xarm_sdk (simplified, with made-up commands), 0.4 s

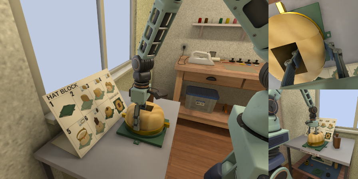R 441 -64 71, 0 1 -100, -4 100 1, 69. Base. Camera 249 442 496, 36 -83 -43, -91 -41 2
arm.set_servo_cartesian([440.8, -64.0, 70.8, 179.2, 0.2, -177.8])
arm.set_gripper_position(423)
base.move(0.0, 0.0, 0.0)

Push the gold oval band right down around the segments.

arm.set_servo_cartesian([440.1, -65.8, 130.8, 179.8, 0.0, -177.6])
arm.set_gripper_position(422)
base.move(-0.1, -0.1, 0.0)
